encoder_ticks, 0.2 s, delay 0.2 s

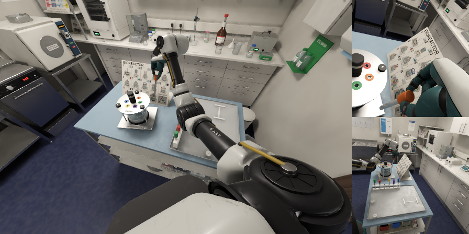R joints 58 5 75 26 -94 -8, 662 -193 325, 3 21 -98, 94 32 10, 6, tips 15 33 124, 16 63 125, 7 45 63, -10 43 56, -22 42 51. Torso joints 449. Base. Head -25 50. Camera 63 -37 688, 58 -27 -77, -42 -91 0
2712,2108,2904,2347,974,1961,6,15,33,124,16,63,125,7,45,63,-10,43,56,-22,42,51,449,0,0,2048,1763,2616

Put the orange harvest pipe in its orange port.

2823,1976,2693,2171,1057,1936,0,16,47,119,17,51,121,7,45,63,-10,42,56,-22,42,51,449,0,0,2048,1765,2616
